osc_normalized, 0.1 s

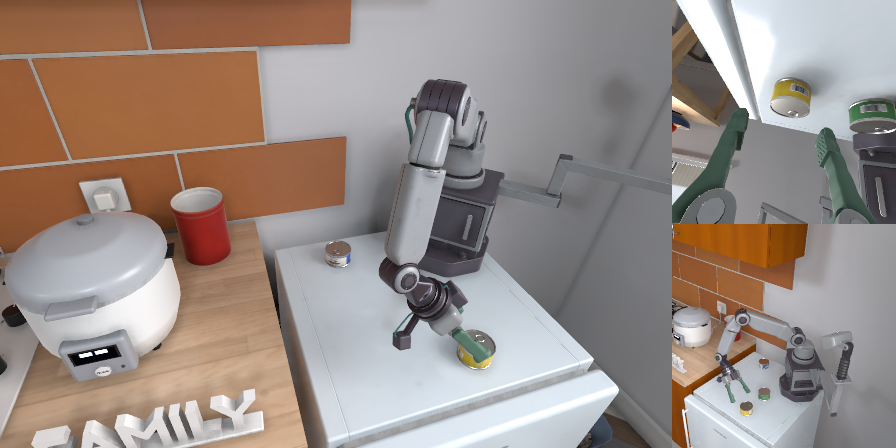R 338 122 88, -42 52 -74, -77 -63 -1, 84. Camera 853 119 627, -74 -38 -56, -47 88 2

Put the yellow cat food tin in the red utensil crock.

[-0.003, 0.000, -0.023, 0.000, 0.000, 0.000, -0.67]
